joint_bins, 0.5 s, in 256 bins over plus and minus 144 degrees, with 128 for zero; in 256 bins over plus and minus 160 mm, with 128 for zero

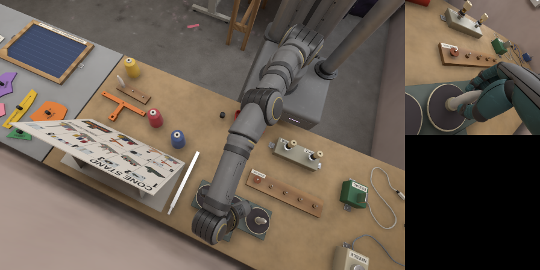R joints 14 81 38 27 -8 100 -127, 553 22 82, 0 0 -100, -62 78 0, 24, tips 13 21 104, 18 57 105, 3 58 106. Torso joints 575. Base. Camera 620 -101 761, -35 -10 -93, -40 91 5

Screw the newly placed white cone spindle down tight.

129 127 128 130 128 127 129 0 128 129 128 128 126 128 128 126 128 128 128 128 128
